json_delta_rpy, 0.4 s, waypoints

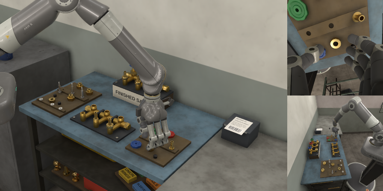R 656 -106 65, 0 0 -100, 31 -95 0, 52, tips 0 -39 176, 30 36 178, 0 36 178, -30 36 178. Base. Camera 324 -1283 917, 22 85 -48, 97 -24 2

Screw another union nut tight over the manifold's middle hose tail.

{"arm": {"position": {"x": 1.1, "y": -1.1, "z": -5.6}, "rotation": {"roll": 0.1, "pitch": -0.3, "yaw": -0.6}, "thumb": {"thumb_x": 0.0, "thumb_y": 0.1, "thumb_z": 0.0}, "index": {"index_x": 0.0, "index_y": -0.3, "index_z": -0.1}, "middle": {"middle_x": 0.0, "middle_y": 0.3, "middle_z": 0.1}, "ring": {"ring_x": 0.0, "ring_y": -0.3, "ring_z": -0.1}}}
